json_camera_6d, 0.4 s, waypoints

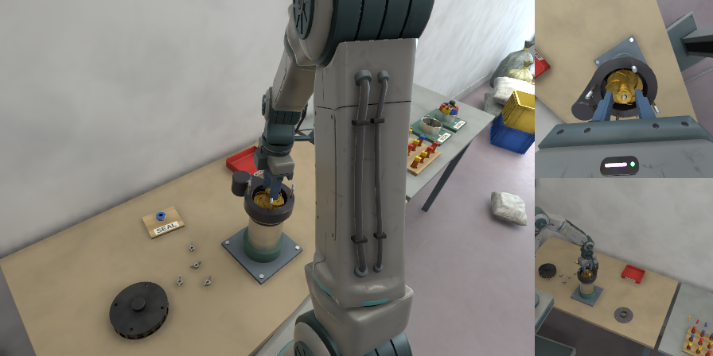R 8 27 759, -10 75 65, 32 64 -70, 38. Base. Camera 1529, 10 -75 -65
{"arm": {"position": [0.008, 0.027, 0.759], "rotation": [0.943, -0.136, 0.303, 0.317, 0.645, -0.696], "gripper": 0.038}, "base": [0.000, 0.000, 0.000]}

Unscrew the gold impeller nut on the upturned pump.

{"arm": {"position": [0.008, 0.028, 0.760], "rotation": [0.872, 0.383, -0.306, -0.479, 0.537, -0.694], "gripper": 0.000}, "base": [0.000, 0.000, 0.000]}
